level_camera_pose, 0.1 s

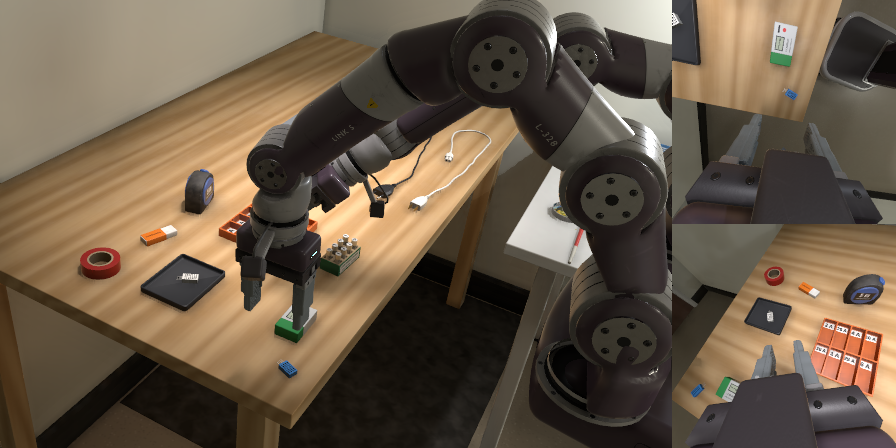R -28 609 948, -73 68 -4, -6 0 100, 28. L -15 604 710, 3 100 3, 90 -1 -44, 62. Camera 731, 6 55 83, 99 -11 0
R493652487427568496494500600028 L496651427503600503590499456062

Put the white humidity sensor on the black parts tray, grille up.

done
